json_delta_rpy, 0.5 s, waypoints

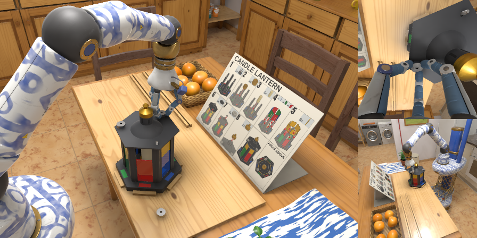R 558 -35 203, -11 0 -99, -70 71 8, 18, tips 0 -19 146, 15 8 146, -11 11 144. Base. Camera -13 -537 763, 63 48 -61, 62 -78 3

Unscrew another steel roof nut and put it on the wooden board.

{"arm": {"position": {"x": 1.1, "y": 0.6, "z": 2.9}, "rotation": {"roll": 3.1, "pitch": -0.9, "yaw": 27.0}, "grip": 0.17, "thumb": {"thumb_x": 0.0, "thumb_y": -3.5, "thumb_z": 0.0}, "index": {"index_x": 2.7, "index_y": 0.7, "index_z": -0.3}, "middle": {"middle_x": -2.3, "middle_y": 1.5, "middle_z": -0.1}}, "base": {"forward": 0.2, "left": 0.0, "turn_left": 0.0}}
